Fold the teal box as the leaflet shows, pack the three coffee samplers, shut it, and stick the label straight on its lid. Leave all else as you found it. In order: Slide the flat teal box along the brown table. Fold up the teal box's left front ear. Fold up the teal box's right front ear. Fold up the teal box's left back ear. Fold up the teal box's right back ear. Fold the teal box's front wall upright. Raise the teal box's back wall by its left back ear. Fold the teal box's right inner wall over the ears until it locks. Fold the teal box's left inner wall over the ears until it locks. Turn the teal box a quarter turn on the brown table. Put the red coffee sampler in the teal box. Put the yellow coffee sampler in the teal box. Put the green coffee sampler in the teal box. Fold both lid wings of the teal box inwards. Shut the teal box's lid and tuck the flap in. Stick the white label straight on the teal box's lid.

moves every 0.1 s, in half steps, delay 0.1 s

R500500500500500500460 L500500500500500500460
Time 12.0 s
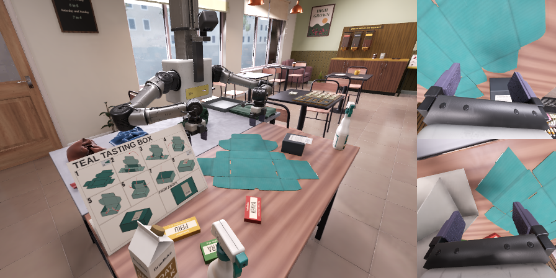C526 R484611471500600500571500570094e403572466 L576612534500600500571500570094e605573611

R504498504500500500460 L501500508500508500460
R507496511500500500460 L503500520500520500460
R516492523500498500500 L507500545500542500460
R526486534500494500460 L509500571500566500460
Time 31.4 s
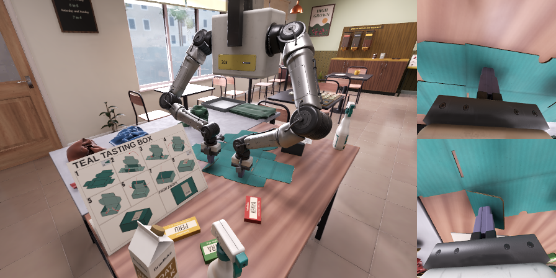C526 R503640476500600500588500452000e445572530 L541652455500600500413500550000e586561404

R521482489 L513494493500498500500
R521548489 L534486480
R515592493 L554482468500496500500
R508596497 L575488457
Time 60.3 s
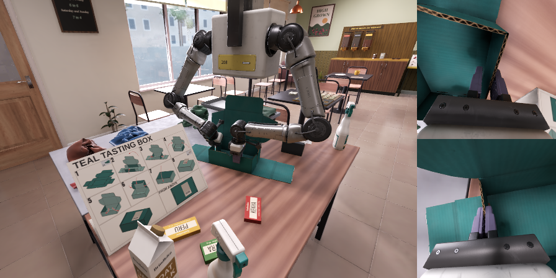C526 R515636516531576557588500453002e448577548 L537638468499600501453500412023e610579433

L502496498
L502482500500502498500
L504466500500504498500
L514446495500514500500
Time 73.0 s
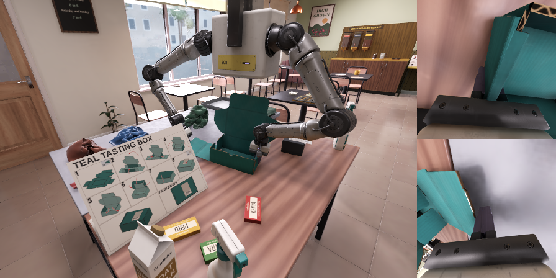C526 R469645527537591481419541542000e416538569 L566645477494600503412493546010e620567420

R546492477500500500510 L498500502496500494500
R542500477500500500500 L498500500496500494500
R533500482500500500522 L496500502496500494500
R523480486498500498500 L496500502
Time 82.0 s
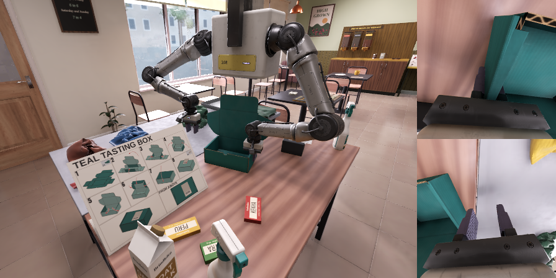C526 R473615517500600501411500546040e416541564 L559643479501600500411501546010e612572422

R436500523
R465502513
hold
hold
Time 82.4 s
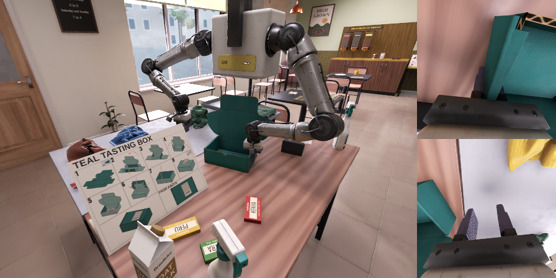C526 R462615522500600500411500546040e414530575 L559643479501600500411501546010e612572422

hold
hold
hold
L500500502
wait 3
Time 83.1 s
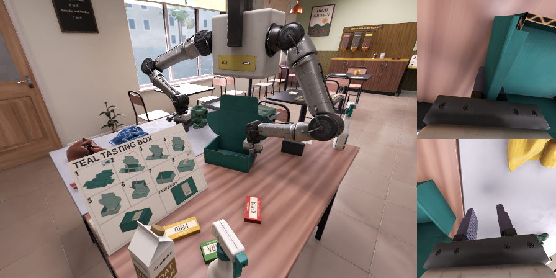C526 R462616521500600500411500546040e414530575 L559643479501600500411501546010e612573423

L512500505500488500500
L525500510500474502500
L547500519502448502500
L558498526502426502500
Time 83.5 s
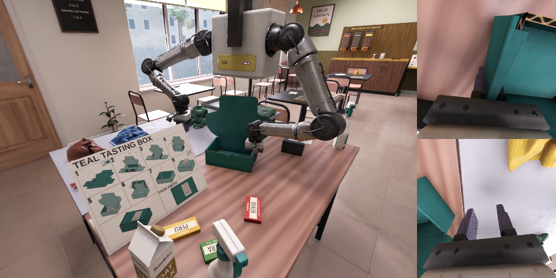C526 R462616521500600500411500546040e414530575 L563643481500600500406500535010e615573424

L560500534500410500500
R500500500 L551500538500402500500
L532502534500396502500
L516502529500396502500
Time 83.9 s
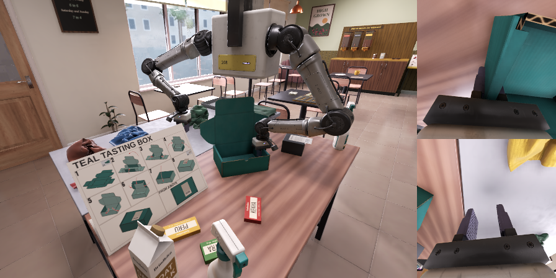C526 R462615521500600501411500546040e414530575 L574643487500600501404501471010e630572435

L499502520500398500500
L485504511500404500500e518508553
L480504501500420500500
L482504495498442502500
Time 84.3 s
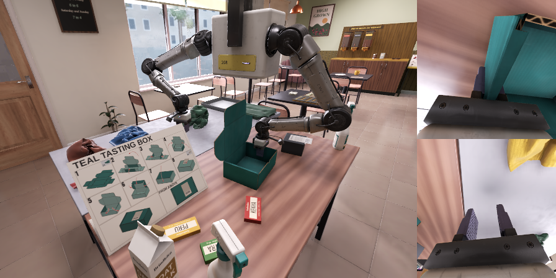C526 R462616521500600501411500546040e414530575 L573644491500600501447501415010e638572447

L488504497500468500500
L496504500500486500526
hold
hold
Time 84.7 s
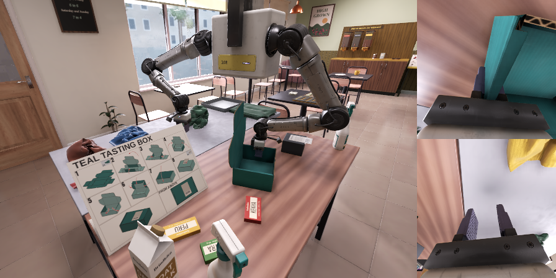C526 R462615521500600500411499546040e414530575 L571645490500600500466500406011e639573452

hold
hold
hold
L500500500
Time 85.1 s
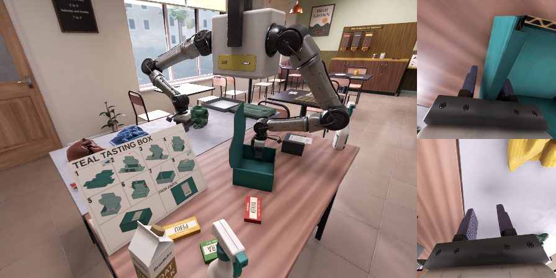C526 R462616521500600500411500546040e414530575 L571645490500600500466500406036e639573452

L500492500
L500478500
L500458500
L500444500
L500444500
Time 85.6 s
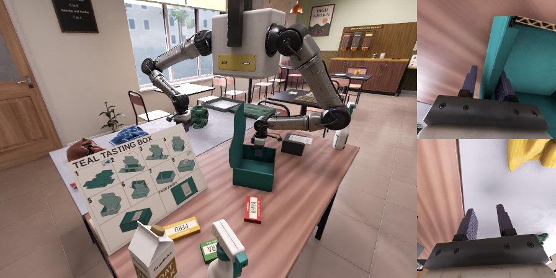C526 R462616521500600500411500546040e414530575 L571640490500600500465500406036e640572452

L500456500
L500474500
hold
hold
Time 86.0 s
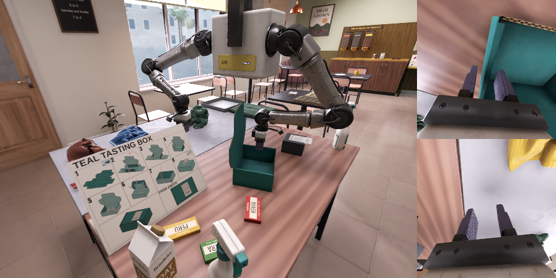C526 R462616521500600500411500546040e414530575 L571631490500600500465500406036e642571451

hold
R500496500 L500496500
R500484500e500482498 L500484500e498484496
R500466500e500466498 L500468500e498466496
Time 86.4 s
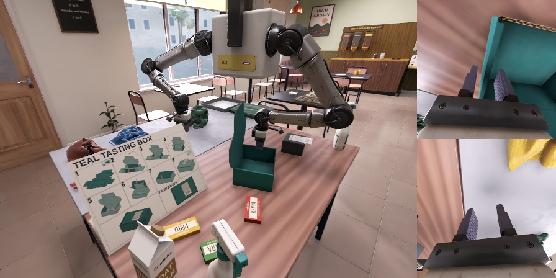C526 R462615521500600500411500546040e414530575 L571630490500600500465500406036e642571451

R500450500e500452500 L500452500e498454498
R500444500e500450502 L500446500e502454500
R500448500e500452502 L500448500e500456500
R498456498e500456500 L500456500e500456500
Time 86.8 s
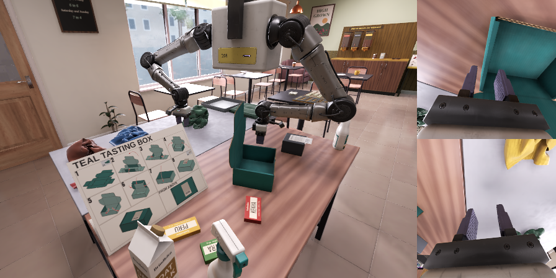C526 R462603521500600500411500546040e414519575 L571619490500600500465500406036e642561450

R500458500e500458500 L500458500e500456500
R500460500e500458498 L500460500e500456502
R500474500e500466496 L500472500e498462502
R500490500
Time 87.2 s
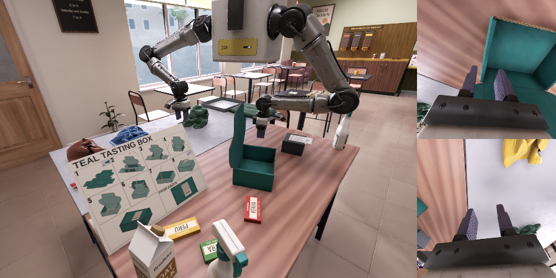C526 R462596521500600500411499546040e414513575 L571612490500600500465500406036e642554451

hold
hold
hold
hold
B500501499
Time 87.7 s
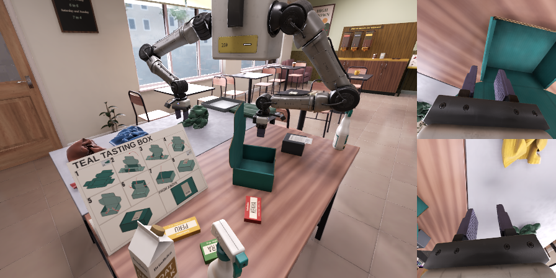C526 R462596521500600500411499546040e414511574 L571611490500600500465500406036e641552451

B501503494
B501507487
B501511478
B501516469
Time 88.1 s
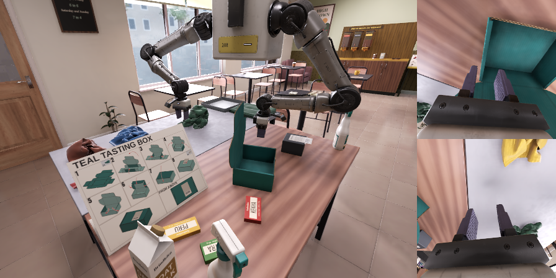C526 R464596523500600501413499549040e418511577 L572611488500600500462500407036e641552446

B501520461
B501525453
B501530446
B500534439
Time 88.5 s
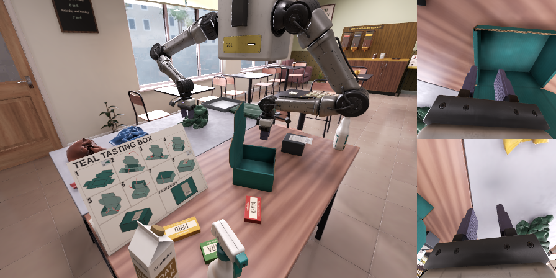C526 R471596526500600501419499558040e428511584 L574611480500600500453500412036e639552434

B497538434
R500500500 B495542429
B493546424
B490549419
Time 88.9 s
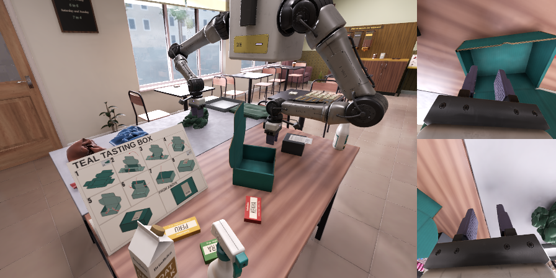C526 R487596531500600501431499573040e454511595 L580611466500600500437500423036e634552409

B487550416
B483551414
B479551413
B476552411
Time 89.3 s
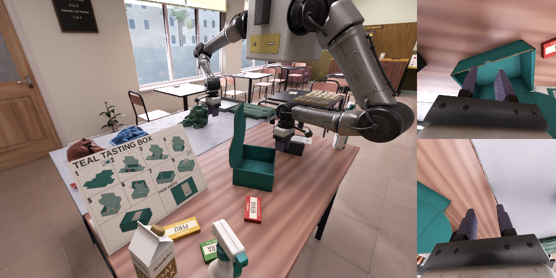C526 R511596534500600500451500587040e494511604 L586611449500600500420500440036e625552381

B473550411
B470547412
B468544414
B466541416
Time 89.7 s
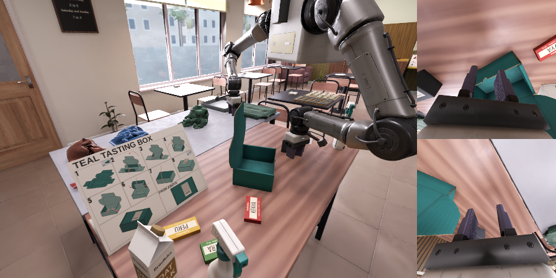C526 R543596534500600501474499597040e543511605 L594611433500600500408500462036e614552356

B465536420
B466532424
B468527429
B470523435
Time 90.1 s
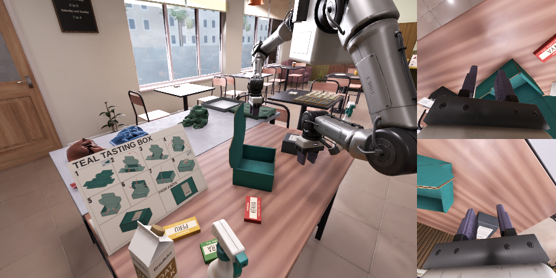C526 R573596530500600501496499600040e590511599 L600611420500600500401500483036e602552341

B472519441
B475516447
B478512455
B482509463
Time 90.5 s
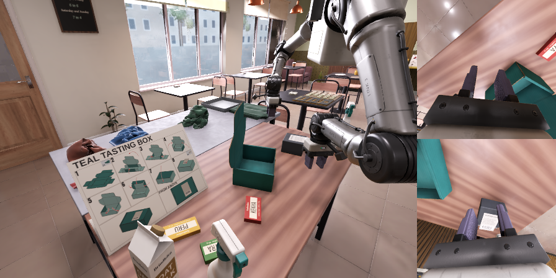C526 R596596526500600500513500599040e625511591 L605611413500600500400500500036e593552334

B486507470
B490505478
B494502487
hold
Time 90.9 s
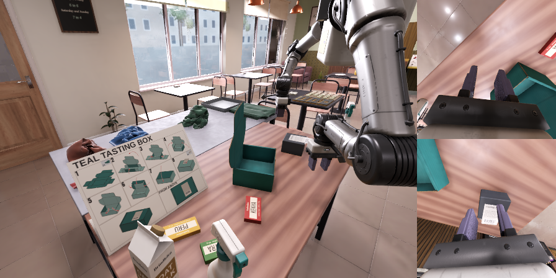C526 R607596524500600500520500598040e644511585 L606611410500600500400500508036e588552332

hold
hold
hold
R496500498500512500505 L488504499500500500540
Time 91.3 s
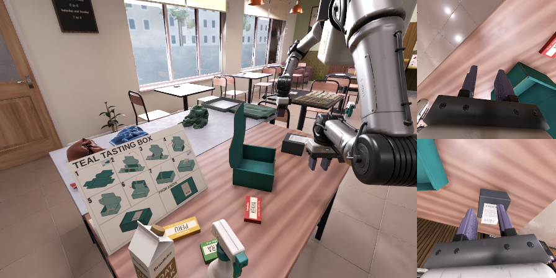C526 R607596524500600500521500598040e645511585 L606611411500600500400500508036e587552332

R490500493500526500500 L472510496500502500540
R483500487500550500500 L444518492498504500540
R479500482500570500500 L426526491498506500540
R473498480500584500500 L409532489498506502540
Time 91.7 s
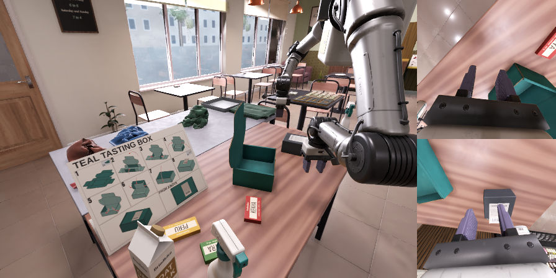C526 R605596522501600500544499590045e644513584 L599614410500600500400500510045e584551332

R472498478500592502500 L403534487498508502540
R470500478500596500500 L399534487498508500534
R470500478500598500500 L397534486498508500500
R470500476500596500500 L399534487498508500500
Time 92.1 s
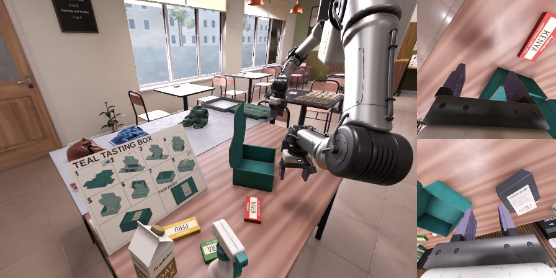C526 R599596518500600500589500545045e642519581 L579621407500600498401500515081e573548331

R472498476500596502500 L399534487498508502500
R472498476500596500500 L401534487498508502500
R470498478500596500500e488536477 L401534487498506502500
R470500476500596500500e486536475 L409538487498506500500
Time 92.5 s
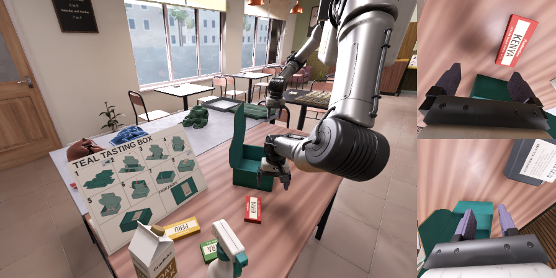C526 R593595513500600500598500479045e641527576 L559628404499600497402500521092e563545332

R470500478500596500500 L422540490498506500500
R472500478500594500500 L450546494
R473500480500590500500 L472550496
R479500482500574502500 L490546497
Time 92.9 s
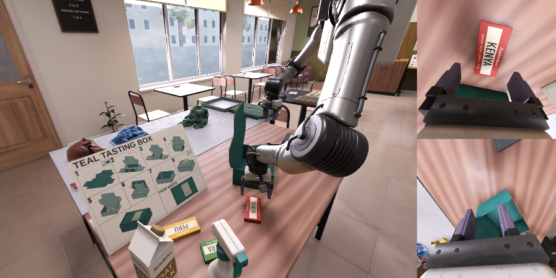C526 R587595508500600500564500423045e639535571 L545637402499600495403500524092e557545336

R485500487500556500500 L498536500
R490500493500532500500 L500520500
hold
hold
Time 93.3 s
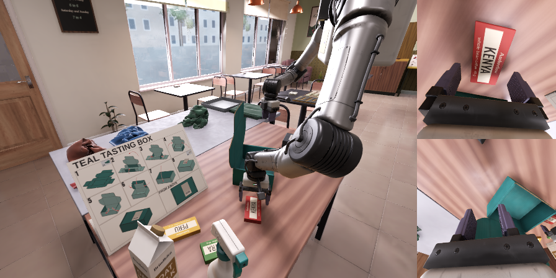C526 R584595506500600500534500406045e638540566 L544643402499600496403500524092e558548340

hold
L502506498
L502514498498500500486
L504526498
L502534500
